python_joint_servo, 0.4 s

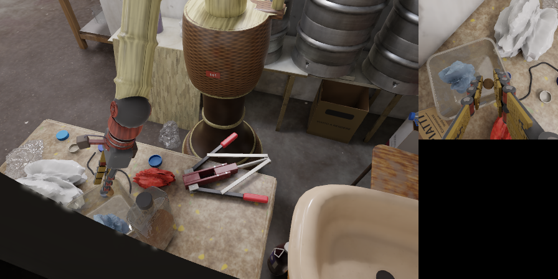R joints 3 50 13 82 -58 25 -81, 784 -140 150, 31 -38 -87, -77 -64 0, 21. Torso joints 329. Camera 1034 259 802, -59 -20 -79, -30 95 -2
arm.servo_j([0.053, 0.868, 0.232, 1.425, -1.016, 0.444, -1.420])
arm.gripper.move(0.021)
torso.move(0.329)

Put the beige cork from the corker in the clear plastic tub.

arm.servo_j([0.063, 0.966, 0.272, 1.328, -1.110, 0.414, -1.327])
arm.gripper.move(0.000)
